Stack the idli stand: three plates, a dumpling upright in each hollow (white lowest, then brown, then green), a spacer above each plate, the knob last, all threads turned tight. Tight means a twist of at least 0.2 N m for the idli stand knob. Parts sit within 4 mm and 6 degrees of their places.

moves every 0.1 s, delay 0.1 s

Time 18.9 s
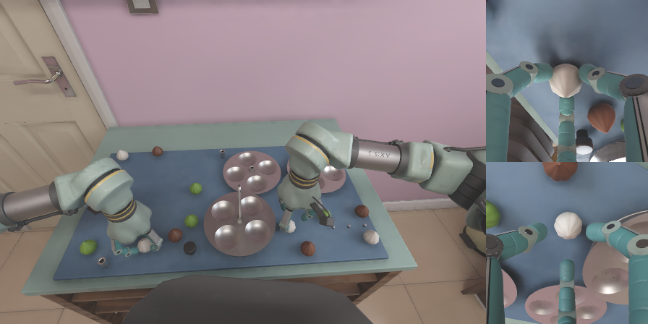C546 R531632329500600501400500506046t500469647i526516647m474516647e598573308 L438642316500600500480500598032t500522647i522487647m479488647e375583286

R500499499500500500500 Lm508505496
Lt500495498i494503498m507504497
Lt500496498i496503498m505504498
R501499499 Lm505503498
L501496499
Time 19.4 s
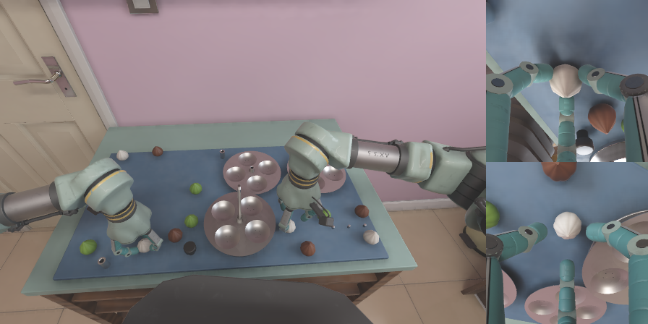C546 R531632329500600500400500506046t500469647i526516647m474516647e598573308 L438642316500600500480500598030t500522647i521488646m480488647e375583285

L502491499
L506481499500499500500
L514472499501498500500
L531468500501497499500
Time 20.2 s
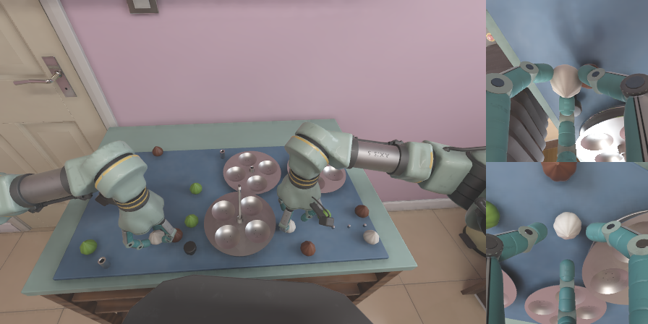C546 R531632329500600500400500506046t500469647i526516647m474516647e598573308 L451631316501600501476499597030t500521646i521488646m480488647e383582297

L571490500501495498500e564496547
L569494502501495498500e564491542
L565497504502495498500e561494534
L553501507
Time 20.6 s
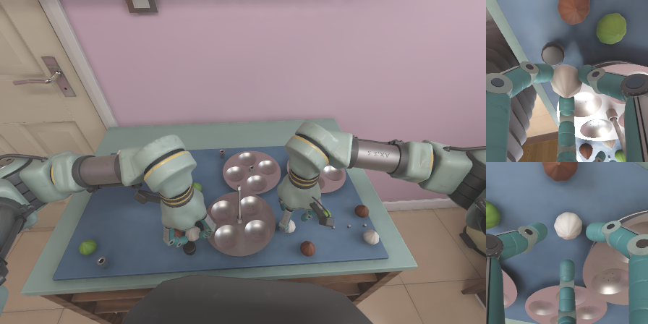C546 R531632329500600500400500506046t500469647i526516647m474516647e598573308 L476627316503600503470498595030t500521646i521488646m480488647e408580316

L539504508501498499500
L522503507e520499508
hold
hold
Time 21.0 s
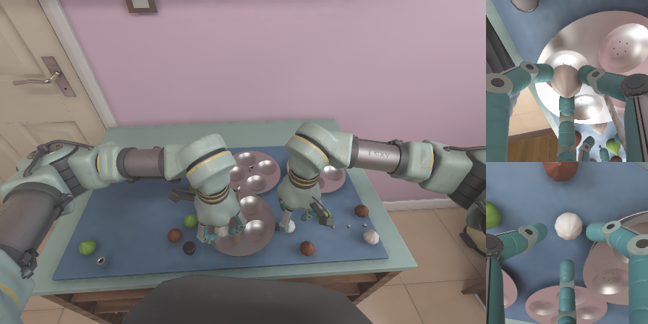C546 R530632329500600500400500506046t500469647i526516647m474516647e598573308 L488628319503600504468497595030t500521646i521488646m480488647e418580320

L500499499
hold
hold
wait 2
L499499499
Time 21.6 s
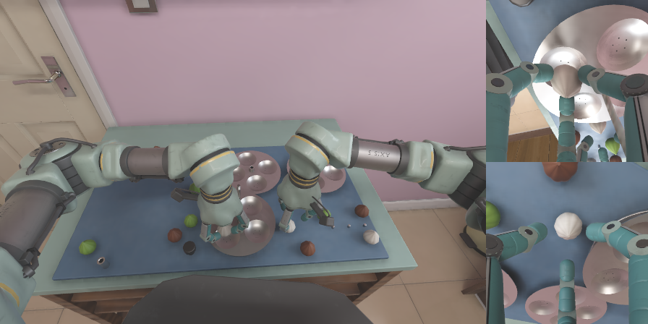C546 R531632329500600500400500506046t500469647i526516647m474516647e598573308 L489628319504600504468498595030t500521646i521488646m480488647e418580320

hold
Li495502498
hold
hold
R499505499 L501504498
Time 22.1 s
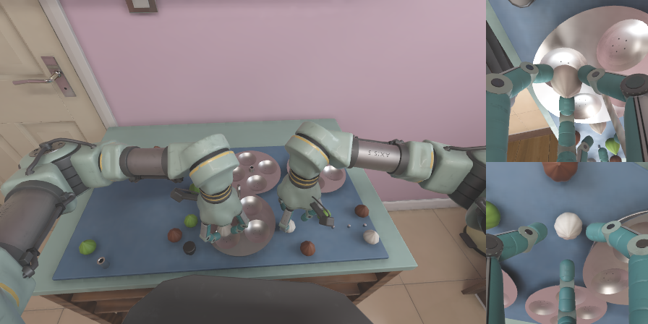C546 R531632329500600500400500506046t500469647i526516647m474516647e598573308 L489629319504600504468498595029t500521646i521488646m480488647e418580320

R499512499 L502510497
R499520499 L503516496e502507498
R499523499 L502519496e501505498
R499520499 L501517497e500502499
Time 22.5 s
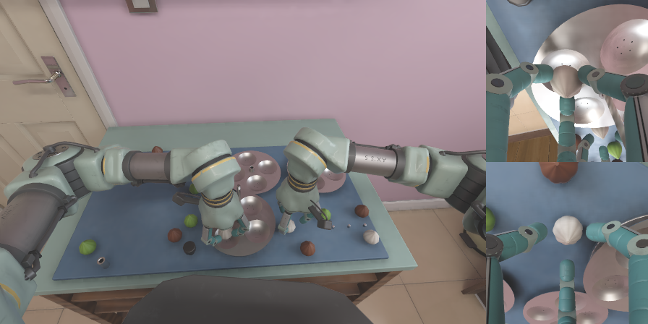C546 R530637329500600500400500506046t500469647i526516647m474516647e597576307 L489633318503600504468497595029t500521646i521488646m480489647e418582319

R499516499t500505500i496498500m504498500 L500513498e499504498
R500509499i495497500m505497500 L497507501
R500505498t500506500 L495503503500499500500
Rt500506500i495497500m505497500 L495498503
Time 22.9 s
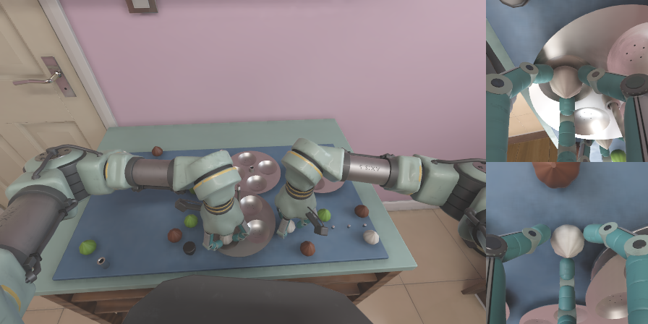C546 R530642329500600500400500506037t500474647i522513647m477513647e597579307 L489637319503600504467497595029t500521646i520487646m480489647e417583319

Rt500506500i495497500m505497500 L497495501
Rt500506500i498499500m501499500
Rt500503498i496497498m504497498 L501497498t500498499i497503499m504502498
Rt500505497i492495496m508495496 L501498498t500499500i499501500m501501500
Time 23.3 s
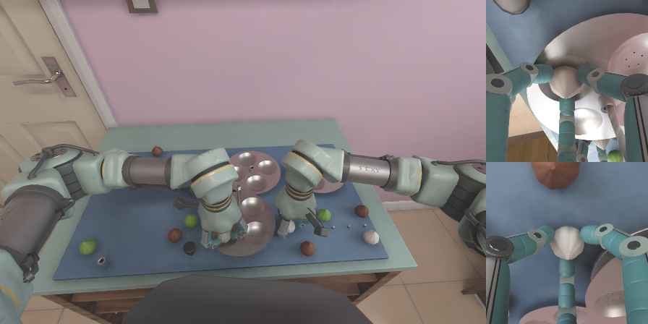C546 R530642329500600500400500506032t500477647i521512647m479512647e597579307 L488636319503600504467498594029t500521646i520488646m480489647e416582319

Ri493496497m507496497 L501497499t500501500i501500500m499500500
Rt500504499i495497498m505497498 L500496499t500502500i502498500m498499500
L500494498t500503500i503498500m497498500
L497488496t500505500i504497500m496497500
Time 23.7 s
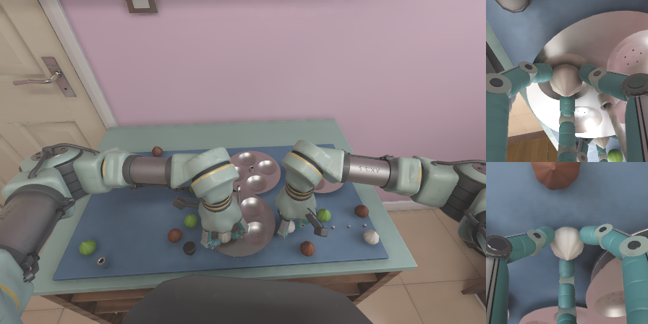C546 R530642329500600500400500506031t500477647i520512647m479512647e597579307 L488635319503600504467498594034t500524647i522486646m478488647e417582319

Rt500504498 L493481493t500507500i504498500m495497500
R500496499500499500500 L480477488501502501500
R499493499500498500500 L467478487501503501500
R499486500500495500500 L454485499501505502500
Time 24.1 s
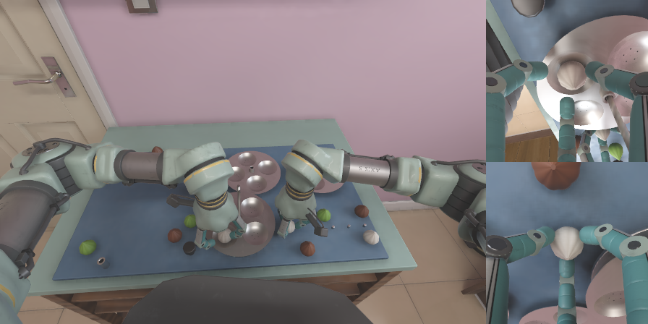C546 R530641329500600500400500505031t500477646i520512647m479512647e597579307 L483629316503600505468497595045t500530647i526484646m474485647e412577318

R497479500500491500500 L448492517501505503500t500501500
R494473503500486501500 L446497533502506503500i501500500
R491470506500481501500 L447499541502506503500
R487472509500478501500 L449500544502507503500
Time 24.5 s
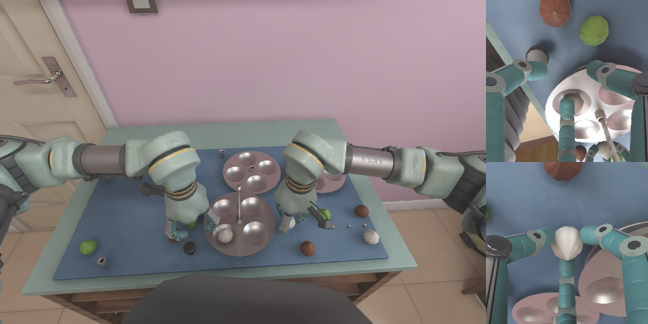C546 R529634330499600500400499492031t500478646i520512647m479512647e597574309 L467628324500600506474494596046t500531647i527484646m473485647e397572312

R484476511500477501500 L450501546502507503500
R481482513500477501500 L451501546502506503500
R479487515499477501500 L451502547503506503500
R477491516499476501500 L452501547503506503500
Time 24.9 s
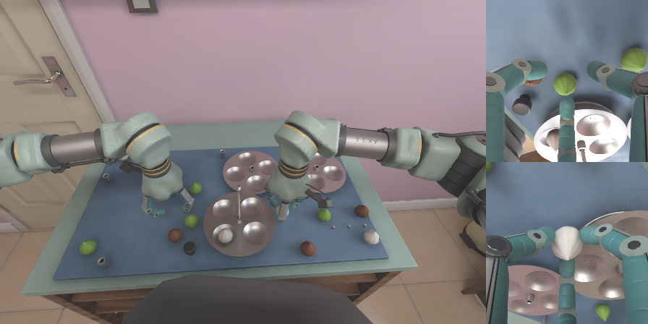C546 R523628334498600500406498467030t500478646i520511647m479512647e591567313 L451628339498600508482492598046t500531647i527484646m473485647e388567306

R476494516499476502500 L452501547503506504500
R476496515500476502500 L452501547503506503500
R476497513500477502500t500503499i495499498 L452501547503506503500
R476499509500477501500 L452502547503507503500
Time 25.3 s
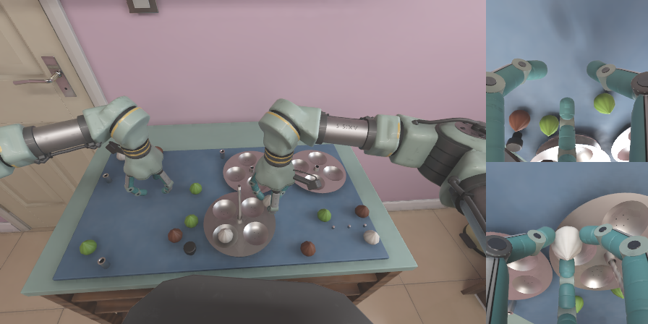C546 R515627339497600498418496443030t500478646i520512647m479512647e583564316 L435629355495599511489489599046t500531647i527484646m473485647e384565303

R476501505500478501500 L452502547503507503500
R480504500500482501500 L452502547503507503500
R484504497500487501500 L453501547503506503500
R491504495500492501500 L453501546503506503500
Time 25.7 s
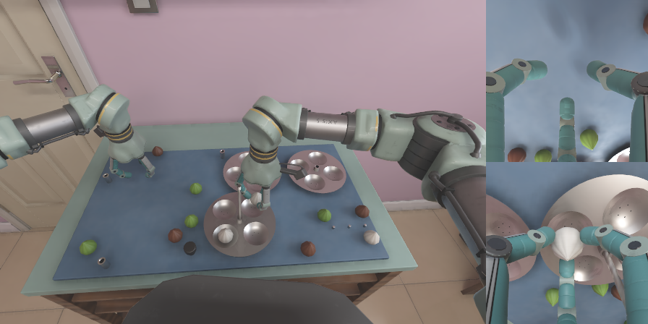C546 R508628340497600497432495427031t500478646i520512646m479512647e577564318 L419631371494599513497486599046t500531647i527484646m473485647e385564304

Ri495497498m506498498 L454500546503506503500
L454501545503506503500
R501499498500500500500 L457500542503506503500
L464500535503505503500
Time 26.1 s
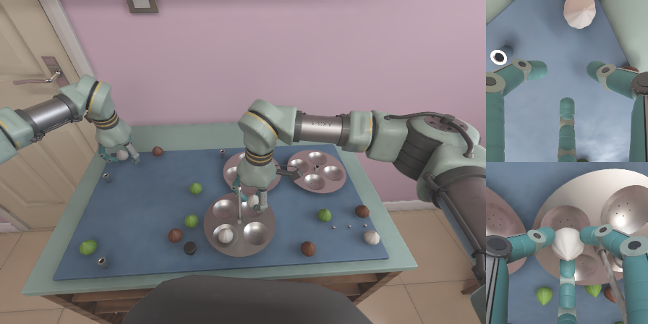C546 R507629339496600497435495424030t500478646i520512646m480512647e576564318 L404632386492598516504484599046t500531647i527484646m473485647e391564308

R501498499 L473499525
L485499514502502501500
hold
hold
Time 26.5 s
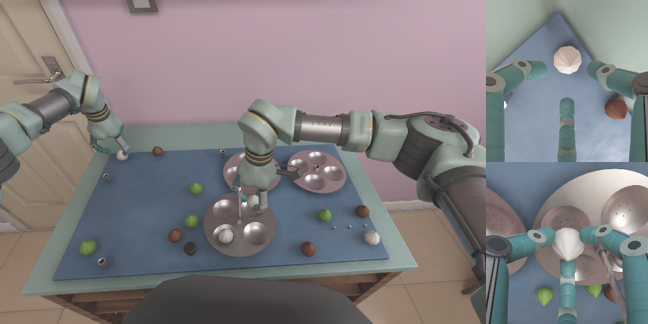C546 R507628339496600496435495424030t500478646i520512646m480512647e576564318 L397632393491598518507482598046t500531647i527484646m473485647e396564312

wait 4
L502498498
Rm504496498 L502497498
hold
hold
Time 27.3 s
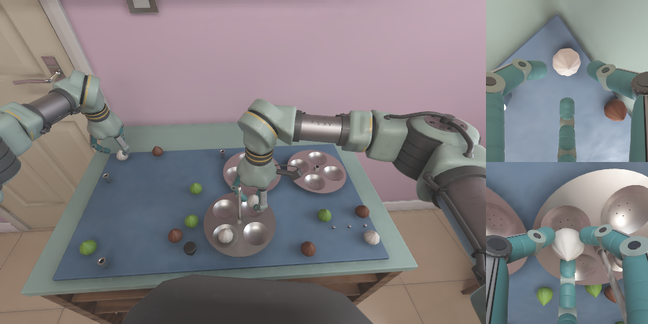C546 R507628339496600496435495424030t500478646i520512646m480512647e576564318 L397632393491598519507482598046t500531647i527484646m473485647e396565312

hold
hold
R500508499 L499504501
R500517499 L497511503
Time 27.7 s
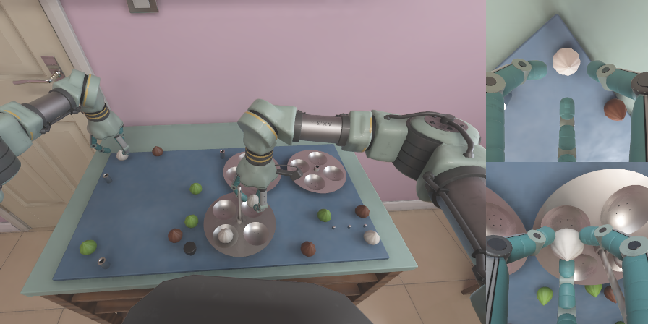C546 R507629340496600497435495424030t500478646i519512646m480511646e576564318 L397632393491598519507482598046t500531647i527484646m473485647e396565312

R500522499 L497519504
R501519499t500502500i497499499m504498499 L498523504
Rt500501500i499499500m501499500 L499521501
Rt500499500i501500500m499500500 L500515500t500496500i497502500m504502500
